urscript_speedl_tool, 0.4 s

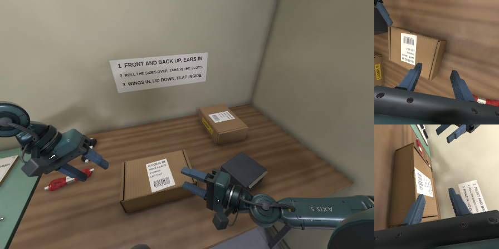R -1 407 277, -86 11 49, -5 -99 14, 50. L -255 357 268, 40 91 12, -87 42 -25, 60. Base. Camera 535, 0 60 80, 100 0 0

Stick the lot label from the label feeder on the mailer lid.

speedl(in_tool([0.000, 0.000, 0.000, 0.00, 0.00, 0.00]), a=5) # right
rq_move(139) # right
speedl(in_tool([0.000, 0.012, -0.012, 0.02, 0.00, 0.00]), a=5) # left
rq_move(115) # left
set_base([0.000, 0.000, 0.000])
